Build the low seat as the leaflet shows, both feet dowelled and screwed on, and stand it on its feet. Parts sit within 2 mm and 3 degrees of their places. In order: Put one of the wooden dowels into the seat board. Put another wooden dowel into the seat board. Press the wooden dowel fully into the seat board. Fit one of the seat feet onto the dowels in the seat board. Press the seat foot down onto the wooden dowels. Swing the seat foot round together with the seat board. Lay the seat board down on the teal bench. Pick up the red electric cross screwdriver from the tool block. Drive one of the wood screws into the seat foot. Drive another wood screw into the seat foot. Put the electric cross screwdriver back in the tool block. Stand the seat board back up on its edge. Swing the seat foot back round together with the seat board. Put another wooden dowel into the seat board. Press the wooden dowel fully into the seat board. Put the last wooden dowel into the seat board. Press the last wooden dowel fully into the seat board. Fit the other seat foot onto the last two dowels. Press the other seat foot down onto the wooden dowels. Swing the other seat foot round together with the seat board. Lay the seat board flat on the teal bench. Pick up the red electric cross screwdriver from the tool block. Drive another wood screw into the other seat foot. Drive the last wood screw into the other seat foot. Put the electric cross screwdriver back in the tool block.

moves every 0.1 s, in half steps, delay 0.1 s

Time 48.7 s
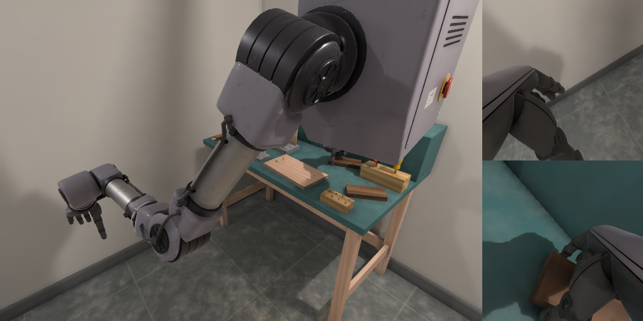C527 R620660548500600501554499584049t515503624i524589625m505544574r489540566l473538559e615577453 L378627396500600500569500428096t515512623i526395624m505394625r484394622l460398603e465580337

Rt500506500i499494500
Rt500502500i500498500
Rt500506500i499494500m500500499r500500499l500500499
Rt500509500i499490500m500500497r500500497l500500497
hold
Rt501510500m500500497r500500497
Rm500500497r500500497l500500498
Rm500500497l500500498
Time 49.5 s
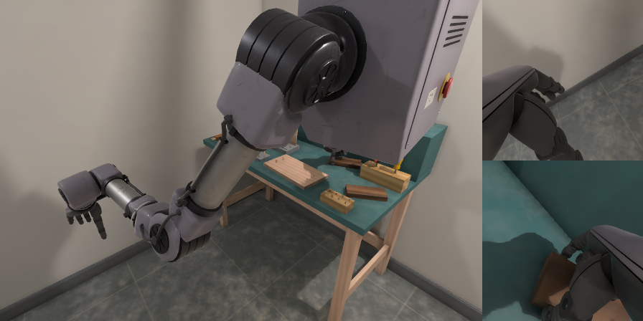C527 R620660548500600501554499584044t514506624i524586625m505544571r489540562l473538556e615577453 L378627396500600500569500428096t515512623i526395624m505394625r484394622l460398603e465580337

Rm500500497r500500497l500500498
Rm500500497r500501497l500501498
R500484500
R501456502m500500497r500501498l500501498
R501434502
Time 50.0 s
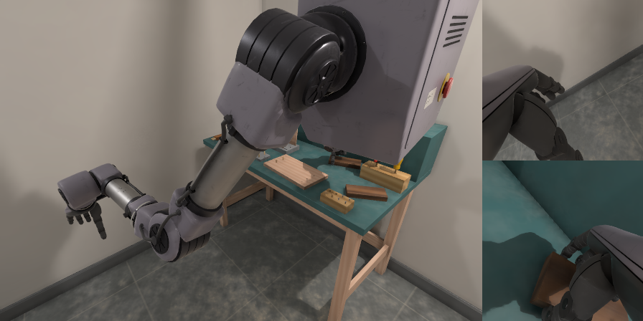C527 R620659548500600501554499584044t514506624i524586625m505544567r488541558l473539553e616577452 L378627396500600500569500428096t515512623i526395624m505394625r484394622l460398603e465580337

R501426502m500500497r500501498l500501498
R498426501
R498424501
R498426501m500501499r500501500l500501499
R501428502
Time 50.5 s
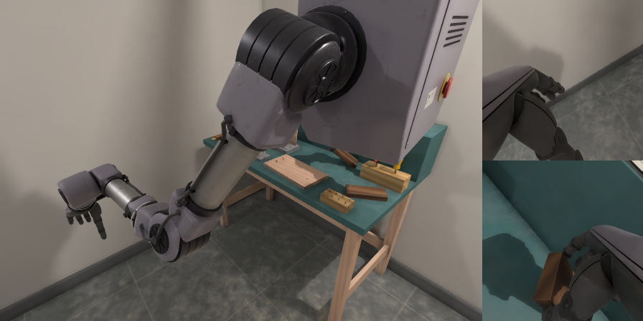C527 R620640548501600501554499584044t514506624i524586626m505544563r488542556l472540551e631571450 L378627396500600500569500428096t515512623i526395624m505394625r484394622l460398603e464580337

R501426502
R501424502
R488430499498498501500
R469442495498496501500
R448458488498494501500
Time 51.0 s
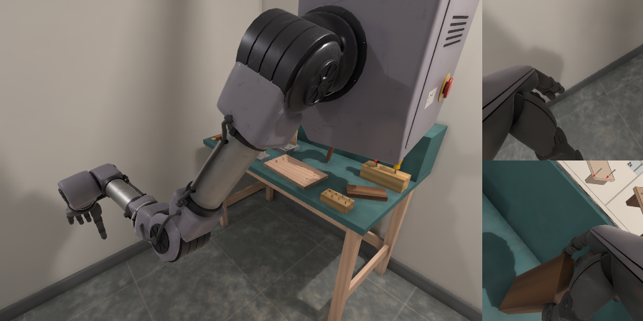C527 R619622548500600501553499585044t514506624i524586626m505545563r488543556l472541550e643559453 L379627396500600500569500428096t515512623i526395624m505394625r484394622l460398603e464580337

R433474483500492500500
R423488480500490500500
R420492479498490501500
R419492482498490501500
R419490482500490500500
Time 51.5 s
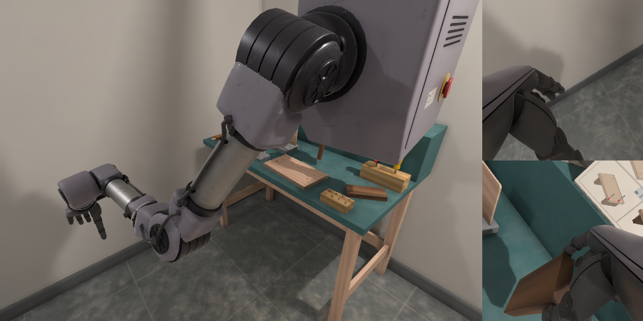C527 R603617543500600501547499588044t514506624i524586626m505545563r488543556l472541550e638565453 L378627396500600500569500428096t515512623i526395624m505394625r484394622l460398603e465580337

R421492481500490500500
R421492481500490500500t502509500
R421492481500490500500
R421492481500490500500
R421494481500490500500
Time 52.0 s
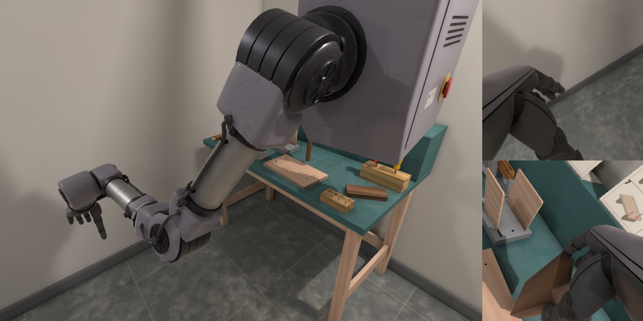C527 R583615539500600501539499592044t515506624i524586626m505545563r488543556l472541550e621577449 L379627396500600500569500428096t515512623i526395624m505394625r484394622l460398603e465580337

R420492479500490500500
R421494481500490500500
R426498483498490501500
R443510487498492501500
R468522493
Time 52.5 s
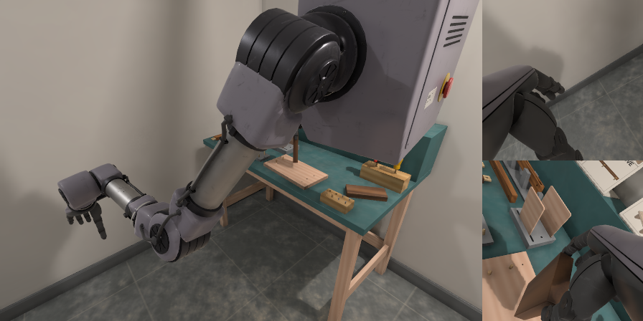C527 R563614534500600500531500595044t515506624i524586626m505545563r488543556l472541550e601585445 L378627396500600500569500428096t515512623i526395624m505394625r484394622l460398603e465580337

R490530498
R500532500
R502526499
R500520500
R500514500
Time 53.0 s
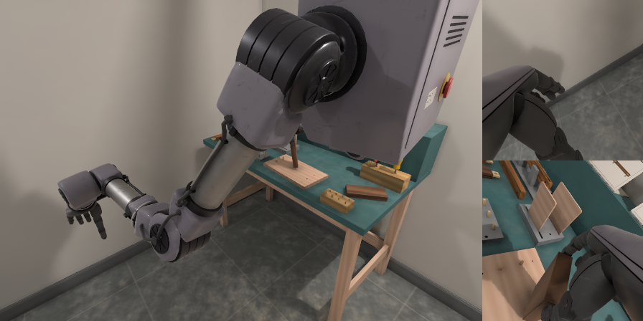C527 R559621533500600500529500596044t515506624i524586626m505545563r488543556l472541550e596587442 L379627396500600500569500428096t515512623i526395624m505394625r484394622l460398603e465580337

R500512500
R500508500
hold
hold
hold
